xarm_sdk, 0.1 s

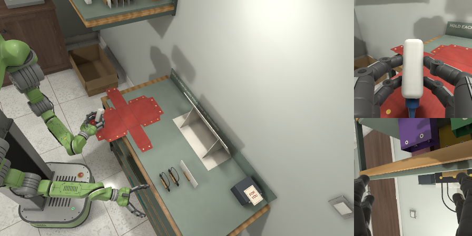R 644 -218 844, 93 -5 -37, 8 99 8, 126, tips 18 -74 147, 18 74 147, -18 74 147, -18 -74 147. L 336 266 890, 34 93 -12, 94 -34 0, 25, tips 18 20 146, 18 -21 146, -18 -20 146, -18 21 146. Base. Camera 621 -559 2108, 13 57 -81, 99 -2 15
right.set_servo_cartesian([644.3, -218.2, 844.3, 168.2, 67.6, 164.3])
right.set_gripper_position(850)
right.move_thumb(18.4, -73.9, 146.6)
right.move_index(18.4, 73.7, 146.7)
right.move_middle(-18.4, 73.7, 146.7)
right.move_ring(-18.4, -73.7, 146.7)
left.set_servo_cartesian([335.9, 266.1, 890.1, -179.6, -83.0, 69.4])
left.set_gripper_position(166)
left.move_thumb(18.4, 20.0, 145.9)
left.move_index(18.4, -20.6, 145.9)
left.move_middle(-18.4, -19.9, 146.0)
left.move_ring(-18.4, 20.7, 145.8)
base.move(0.0, 0.0, 0.0)

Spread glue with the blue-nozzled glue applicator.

right.set_servo_cartesian([644.1, -218.1, 844.4, 168.2, 67.6, 164.2])
right.move_thumb(18.4, -73.8, 146.7)
right.move_index(18.4, 73.6, 146.7)
right.move_middle(-18.4, 73.6, 146.7)
right.move_ring(-18.4, -73.6, 146.7)
left.set_servo_cartesian([319.2, 292.1, 897.8, -179.5, -83.1, 69.3])
left.set_gripper_position(65)
left.move_thumb(18.4, 7.2, 140.9)
left.move_index(18.4, -1.8, 139.1)
left.move_middle(-18.4, -2.8, 140.5)
left.move_ring(-18.4, 2.3, 139.0)
base.move(0.1, 0.0, 0.0)
